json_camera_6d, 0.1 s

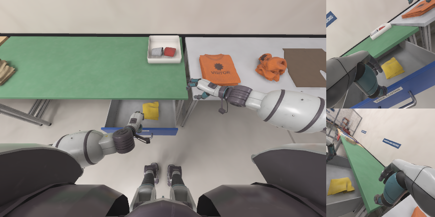R 185 -102 693, -35 12 93, -65 -74 -15, 50, tips 21 23 153, 29 93 154, 5 93 154. L -145 101 724, 0 33 94, -1 94 -33, 52, tips 21 -22 153, 30 -94 155, 6 -94 155. Base. Head 0 63. Camera 1515, 0 -45 -89
{"right": {"position": [0.185, -0.102, 0.693], "rotation": [-0.674, 0.657, -0.337, -0.651, -0.745, -0.149], "gripper": 0.050, "thumb": [0.021, 0.023, 0.153], "index": [0.029, 0.093, 0.154], "middle": [0.005, 0.093, 0.154]}, "left": {"position": [-0.145, 0.101, 0.724], "rotation": [1.000, 0.004, -0.005, -0.006, 0.944, -0.330], "gripper": 0.052, "thumb": [0.021, -0.022, 0.153], "index": [0.030, -0.094, 0.155], "middle": [0.006, -0.094, 0.155]}, "base": [0.000, 0.000, 0.000], "head": [0.001, 1.099]}

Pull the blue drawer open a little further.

{"right": {"position": [0.185, -0.102, 0.693], "rotation": [-0.674, 0.657, -0.337, -0.651, -0.745, -0.149], "gripper": 0.050, "thumb": [0.022, 0.023, 0.153], "index": [0.029, 0.093, 0.154], "middle": [0.005, 0.093, 0.154]}, "left": {"position": [-0.145, 0.115, 0.739], "rotation": [1.000, 0.004, -0.005, -0.006, 0.928, -0.371], "gripper": 0.052, "thumb": [0.021, -0.022, 0.153], "index": [0.030, -0.094, 0.155], "middle": [0.006, -0.094, 0.155]}, "base": [0.000, 0.000, 0.000], "head": [0.001, 1.099]}
